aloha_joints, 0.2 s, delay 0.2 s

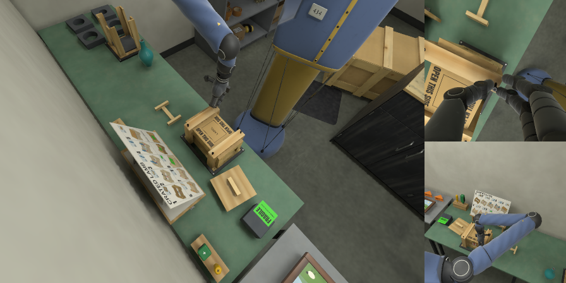R joints 102 54 -121 134 -74 -14 -14, 535 -316 220, 6 -8 -100, -100 -1 -6, 9, tips 0 -14 177, 15 23 178, -15 12 178. Torso joints 868. Base. Camera 1121 -84 1059, -40 -15 -90, -47 88 6
[1.783, 0.946, -2.109, 2.336, -1.284, -0.239, -0.236, 0.06, 0.000, -0.014, 0.177, 0.015, 0.023, 0.178, -0.015, 0.012, 0.178, 0.868, 0.000, 0.000, 0.000]

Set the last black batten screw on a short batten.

[1.776, 0.944, -2.111, 2.335, -1.280, -0.247, -0.237, 0.04, 0.000, -0.013, 0.176, 0.015, 0.023, 0.178, -0.015, 0.010, 0.177, 0.868, 0.000, 0.000, 0.000]
